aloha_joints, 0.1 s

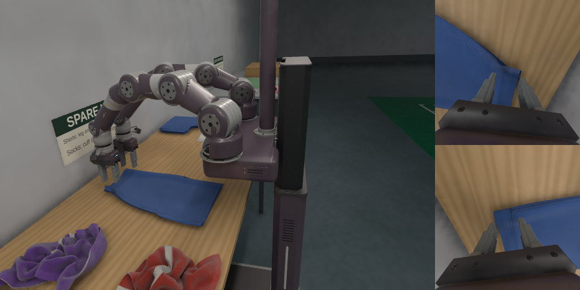R joints -13 61 13 61 0 44 -76, 568 -73 862, 1 0 -100, -100 2 -1, 47. L joints -13 58 21 55 0 46 -77, 567 70 864, 1 0 -100, 100 0 1, 48. Torso joints 747. Base. Camera -124 928 1401, 24 -89 -38, -97 -24 -5
[-0.232, 1.009, 0.369, 0.958, -0.004, 0.797, -1.335, 0.51, -0.225, 1.071, 0.231, 1.061, 0.003, 0.769, -1.332, 0.50, 0.747, 0.000, 0.000, 0.000]

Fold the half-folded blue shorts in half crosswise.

[-0.234, 1.013, 0.368, 0.954, -0.002, 0.791, -1.335, 0.51, -0.228, 1.076, 0.230, 1.057, -0.003, 0.766, -1.338, 0.50, 0.747, 0.000, 0.000, 0.000]
